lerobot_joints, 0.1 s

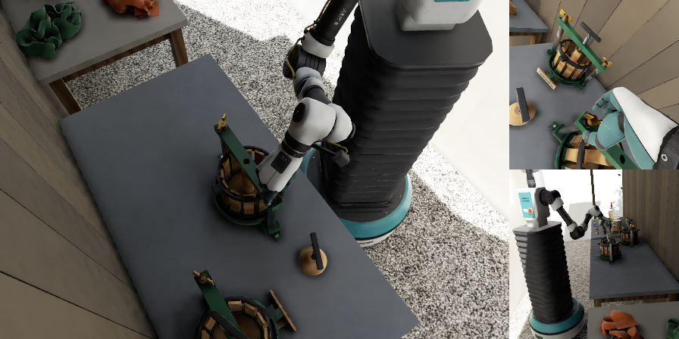R joints 7 26 111 -3 -92 46, 436 -419 240, -1 -4 -100, 71 -70 2, 28, tips 15 18 125, 15 78 125, 7 45 68, -10 41 61, -21 40 55. Torso joints 459. Base. Camera 846 -474 1104, -48 0 -87, 2 100 -1
{"j1.pos": 6.6, "j2.pos": 25.9, "j3.pos": 111.1, "j4.pos": -2.9, "j5.pos": -92.0, "j6.pos": 46.3, "grip.pos": 30, "thumb_x.pos": 15.1, "thumb_y.pos": 18.2, "thumb_z.pos": 124.6, "index_x.pos": 15.1, "index_y.pos": 78.1, "index_z.pos": 125.4, "middle_x.pos": 6.7, "middle_y.pos": 45.1, "middle_z.pos": 67.6, "ring_x.pos": -9.5, "ring_y.pos": 40.8, "ring_z.pos": 61.0, "little_x.pos": -21.3, "little_y.pos": 39.7, "little_z.pos": 55.1, "t1.pos": 458.8, "forward.pos": 0.0, "left.pos": 0.0, "turn_left.pos": 0.0}

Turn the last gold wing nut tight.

{"j1.pos": 7.8, "j2.pos": 25.4, "j3.pos": 110.5, "j4.pos": -4.0, "j5.pos": -94.5, "j6.pos": 48.3, "grip.pos": 36, "thumb_x.pos": 15.4, "thumb_y.pos": 13.6, "thumb_z.pos": 124.5, "index_x.pos": 15.1, "index_y.pos": 81.5, "index_z.pos": 125.9, "middle_x.pos": 5.9, "middle_y.pos": 44.6, "middle_z.pos": 72.1, "ring_x.pos": -9.6, "ring_y.pos": 39.6, "ring_z.pos": 63.5, "little_x.pos": -21.3, "little_y.pos": 38.7, "little_z.pos": 59.1, "t1.pos": 458.8, "forward.pos": 0.0, "left.pos": 0.0, "turn_left.pos": 0.0}
